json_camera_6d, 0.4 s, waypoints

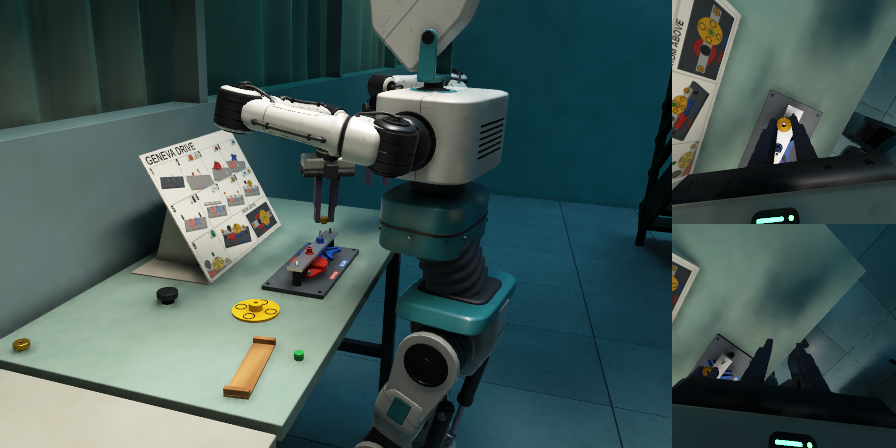R 114 -121 1583, -3 95 31, 97 -5 24, 42. L -31 -19 1452, -7 90 43, 96 -5 26, 25. Base. Camera 541, 3 -95 -31
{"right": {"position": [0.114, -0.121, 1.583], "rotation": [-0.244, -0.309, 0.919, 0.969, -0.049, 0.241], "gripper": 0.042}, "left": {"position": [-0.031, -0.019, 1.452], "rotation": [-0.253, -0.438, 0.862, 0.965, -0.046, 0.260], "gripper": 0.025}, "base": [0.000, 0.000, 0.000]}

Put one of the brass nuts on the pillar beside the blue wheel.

{"right": {"position": [0.114, -0.121, 1.582], "rotation": [-0.245, -0.308, 0.919, 0.969, -0.048, 0.242], "gripper": 0.042}, "left": {"position": [-0.015, -0.013, 1.469], "rotation": [-0.234, -0.445, 0.864, 0.970, -0.045, 0.240], "gripper": 0.000}, "base": [0.000, 0.000, 0.000]}
